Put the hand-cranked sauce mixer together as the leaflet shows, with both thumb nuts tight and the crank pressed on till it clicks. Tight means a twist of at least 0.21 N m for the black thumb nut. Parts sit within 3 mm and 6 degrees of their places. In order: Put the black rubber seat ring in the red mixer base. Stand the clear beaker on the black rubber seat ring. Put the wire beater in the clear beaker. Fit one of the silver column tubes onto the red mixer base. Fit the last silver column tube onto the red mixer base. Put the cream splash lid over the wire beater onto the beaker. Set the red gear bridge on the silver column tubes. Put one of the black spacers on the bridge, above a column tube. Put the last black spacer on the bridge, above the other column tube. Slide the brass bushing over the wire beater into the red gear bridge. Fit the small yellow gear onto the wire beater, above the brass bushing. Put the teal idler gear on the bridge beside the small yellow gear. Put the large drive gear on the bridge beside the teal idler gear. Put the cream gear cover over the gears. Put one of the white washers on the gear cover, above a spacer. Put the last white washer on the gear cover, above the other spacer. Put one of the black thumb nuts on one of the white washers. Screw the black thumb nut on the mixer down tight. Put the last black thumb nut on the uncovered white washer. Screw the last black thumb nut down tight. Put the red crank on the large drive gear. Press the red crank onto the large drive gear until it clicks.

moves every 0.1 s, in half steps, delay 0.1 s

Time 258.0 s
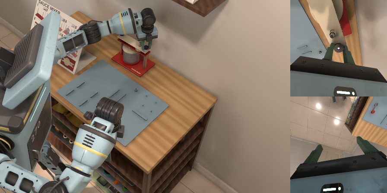C550 R483768406500600501515499599110e448746347 L517822600499600500598501520029e444778577

L498500502500610500500
L498500502500610500500
L500500502500602500500
L500500502500564500500
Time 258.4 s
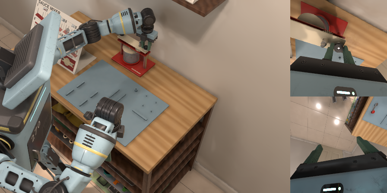C550 R483768406500600501515499599110e448746347 L516822600499600500580501440029e444778578

hold
hold
hold
L500500502500454500510
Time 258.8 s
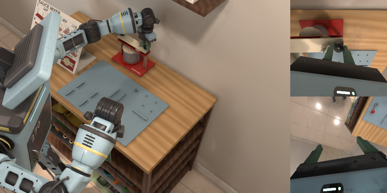C550 R483768406500600501515499599110e448746347 L516822600499600500560501420029e444777578

L500500502500406500506e496496501
L500502500500390500500
L500500500500390500500
L500500498500390500500
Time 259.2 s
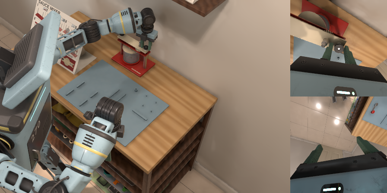C550 R483768407500600501515499599110e447746347 L516822600500600500593501464035e443777578

L500500498500390500500
L500500500500392500500
L500500500500390500500
L500500500500390500500
